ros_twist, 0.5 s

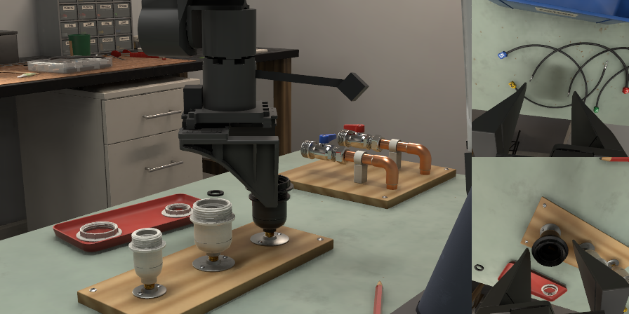R 304 -218 74, 1 0 -100, -65 76 -1, 70. L 399 296 113, -4 -1 -100, 6 100 -1, 75. Camera -159 357 288, 65 -73 -24, -75 -66 -2

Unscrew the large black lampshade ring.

right_twist: {linear: {x: 0.005, y: 0.003, z: -0.002}, angular: {x: 0.01, y: 0.01, z: -2.23}}
right_gripper: {position: 0.070}
left_twist: {linear: {x: 0.000, y: 0.000, z: 0.000}, angular: {x: 0.00, y: 0.00, z: 0.00}}
left_gripper: {position: 0.075}
